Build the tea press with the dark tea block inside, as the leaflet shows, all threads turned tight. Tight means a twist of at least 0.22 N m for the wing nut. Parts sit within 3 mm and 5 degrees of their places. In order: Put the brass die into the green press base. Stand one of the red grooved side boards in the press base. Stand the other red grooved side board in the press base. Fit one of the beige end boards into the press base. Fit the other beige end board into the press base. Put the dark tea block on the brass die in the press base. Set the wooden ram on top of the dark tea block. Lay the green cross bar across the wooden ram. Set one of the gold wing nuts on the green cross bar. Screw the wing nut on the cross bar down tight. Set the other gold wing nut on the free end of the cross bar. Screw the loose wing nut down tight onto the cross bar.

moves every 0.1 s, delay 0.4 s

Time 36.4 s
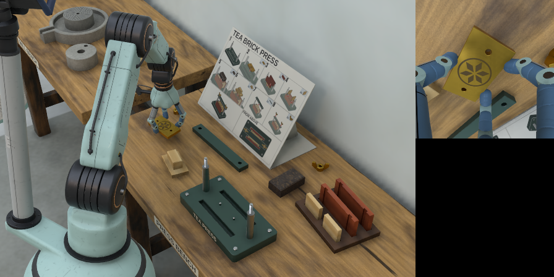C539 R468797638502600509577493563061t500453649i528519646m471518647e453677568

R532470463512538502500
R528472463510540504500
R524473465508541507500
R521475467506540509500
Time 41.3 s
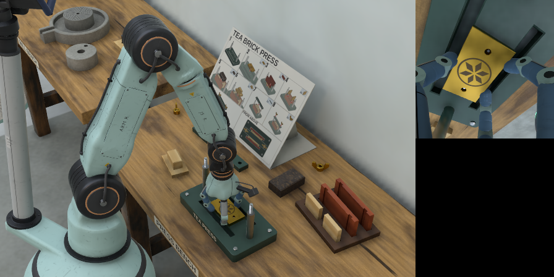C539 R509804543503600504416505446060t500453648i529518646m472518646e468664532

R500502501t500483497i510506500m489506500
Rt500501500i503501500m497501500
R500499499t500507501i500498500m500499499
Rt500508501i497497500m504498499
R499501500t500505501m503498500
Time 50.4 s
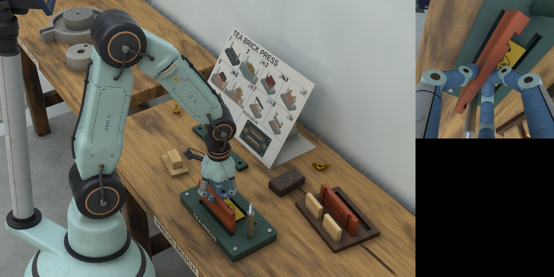C539 R505788541500600500585500553007t500484646i506508642m495508642e453657527

R502502498502500503500
R502504498503501504500
R501505498502501503500
R500505499
R500505500
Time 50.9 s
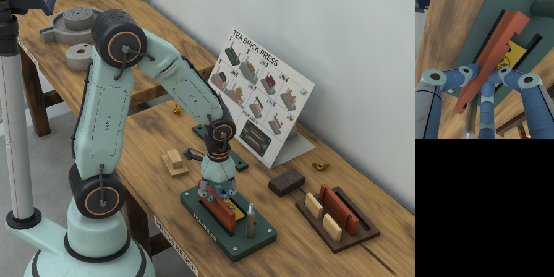C539 R506788541499600501585500553007t500484646i506508642m495508642e453657527

R500504500
R501503499
R501502498
R500503499499500499500
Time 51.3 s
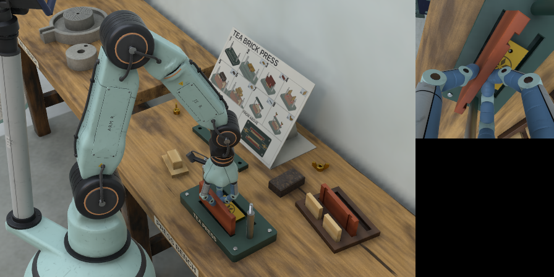C539 R506790540495600504585502552007t500484646i506508642m495508642e457659528

R500504501498500499500
R499504502498500499500
R499504502498500498500
R499504502498500498500
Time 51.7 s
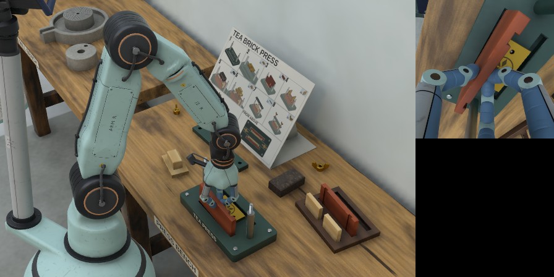C539 R506792540495600503585502552007t500484646i506508642m495508642e459659528

R499504502498500499500
hold
hold
Rt500518490i485488488m515488488
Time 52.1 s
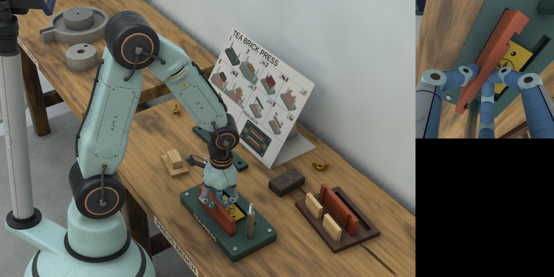C539 R506794540497600500585502552007t500484646i506508642m495508642e459660529

R501499500t500505498i495496497m505496497
Rt500499500i501501500m499501500
R501497500t500497500i503502500m497502500
R500491500t500495499i505503500m494503500
R502485500t500491500i511504502m488504502
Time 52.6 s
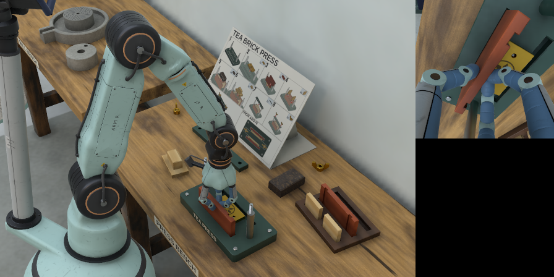C539 R506794541498600499585503552008t500484646i506508642m495508642e460660529

R512481500501500497500i512503503m487503503
R525480501503500493500t500496501i510502503m490502503
R541483502507501484500i506501502m494501502
R553489502509502476500i504501501m496501501
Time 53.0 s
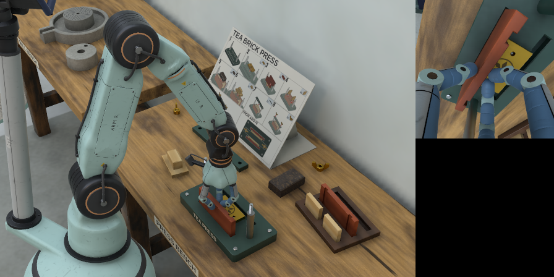C539 R506791541498600499585502552017t500478646i510510643m490510643e457659528

R558492502509502475500
R561494502507503478500
R564496501504504486500
R563497502502504494500
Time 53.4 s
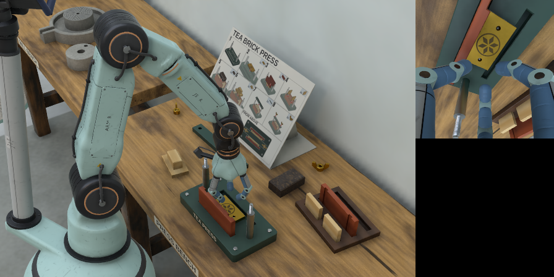C539 R520784541515599506585484551035t500473647i521513646m479513646e454657526

R564498503500504501500
R564499503498504507500
R558501503496503514500
R553503502494503520500
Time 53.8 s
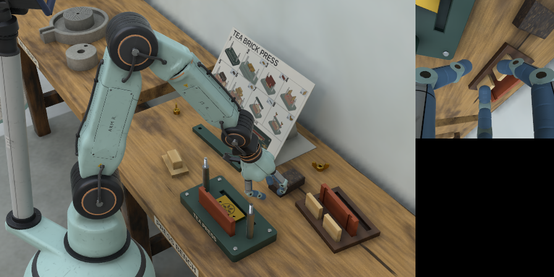C539 R548781542540591512580459545038t500473647i523513646m477514646e466661527

R548505501494502521500
R543508501495501518500
R533511501497501512500
R519513501498501506500
